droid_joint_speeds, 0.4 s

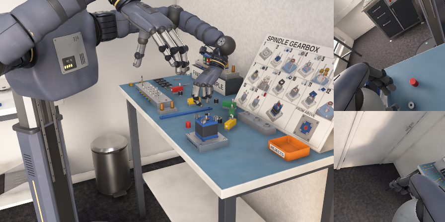R joints 99 43 -67 103 -109 97 -126, 559 -182 383, 0 0 -100, 100 0 0, 96, tips 15 -12 123, 21 106 124, 4 106 125, -13 107 122, -28 104 102. L joints 92 67 -107 94 128 -74 -95, 439 310 103, 0 0 -100, 36 93 0, 23, tips 15 -28 124, 24 -66 125, 6 -66 125, -10 -40 66, -21 -39 59. Torso joints 744. Base. Camera 939 -806 575, -47 80 -38, 87 49 -5

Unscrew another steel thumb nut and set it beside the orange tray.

[-0.02, 0.01, -0.01, 0.02, -0.01, -0.01, 0.01, 0.00, 0.000, 0.000, 0.000, 0.000, 0.000, 0.000, 0.000, 0.000, 0.000, 0.000, 0.000, 0.000, 0.000, 0.000, 0.000, 0.02, -0.79, 0.10, -0.37, -0.17, -0.89, -1.09, 0.76, 0.000, 0.000, 0.000, 0.000, 0.000, 0.000, 0.000, 0.000, 0.000, 0.000, 0.000, 0.000, 0.000, 0.000, 0.000, 0.011, 0.000, 0.000, 0.000]
